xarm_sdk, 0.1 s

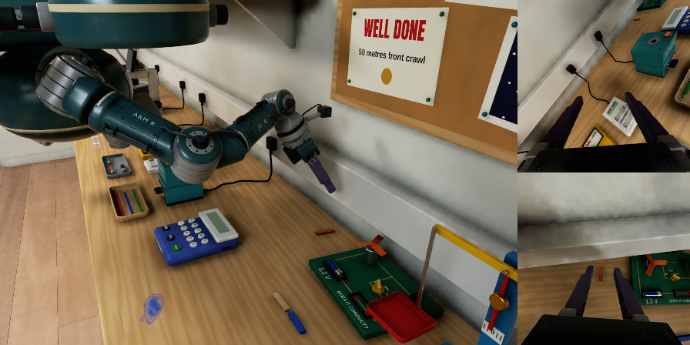R 515 -275 142, 52 -11 -85, -21 -98 0, 38. L 224 323 197, 73 -41 -55, -66 -63 -40, 80. Camera 18 -933 537, 40 82 -41, 90 -44 0
right.set_servo_cartesian([514.5, -274.8, 142.2, -179.9, -32.2, -12.1])
right.set_gripper_position(405)
left.set_servo_cartesian([223.9, 322.6, 197.2, -143.7, -46.8, -74.3])
left.set_gripper_position(850)

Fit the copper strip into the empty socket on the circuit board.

right.set_servo_cartesian([514.4, -274.8, 120.1, -179.9, -32.2, -12.1])
left.set_servo_cartesian([223.4, 322.9, 175.6, -143.8, -46.8, -74.3])
